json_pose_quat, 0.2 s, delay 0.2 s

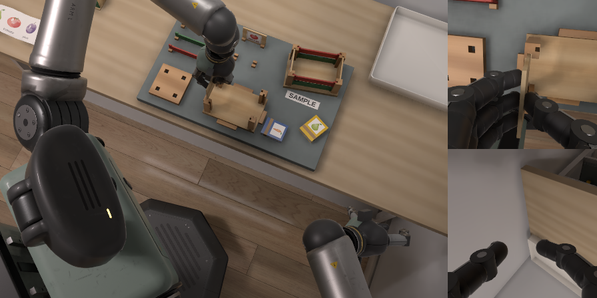R 575 -283 236, 76 -22 -62, -37 63 -68, 27, tips 0 -23 145, 23 102 129, 0 21 146, -23 102 129. L 443 268 153, -7 10 -99, 58 -80 -12, 0, tips 0 8 144, 23 -7 146, 0 -7 146, -23 -7 146. Base. Camera 204 -191 1235, 15 25 -96, 86 -52 0
{"right": {"position": [0.575, -0.283, 0.236], "rotation": [0.345, -0.335, 0.834, -0.270], "gripper": 0.027, "thumb": [0.000, -0.023, 0.145], "index": [0.023, 0.102, 0.129], "middle": [0.000, 0.021, 0.146], "ring": [-0.023, 0.102, 0.129]}, "left": {"position": [0.443, 0.268, 0.153], "rotation": [0.057, -0.950, -0.308, 0.017], "gripper": 0.000, "thumb": [0.000, 0.008, 0.144], "index": [0.023, -0.007, 0.146], "middle": [0.000, -0.007, 0.146], "ring": [-0.023, -0.007, 0.146]}, "base": [0.000, 0.000, 0.000]}

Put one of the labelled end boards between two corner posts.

{"right": {"position": [0.574, -0.283, 0.236]}, "left": {"position": [0.443, 0.268, 0.140], "thumb": [0.000, -0.016, 0.130], "index": [0.023, 0.007, 0.139], "middle": [0.000, 0.007, 0.139], "ring": [-0.023, 0.007, 0.139]}}
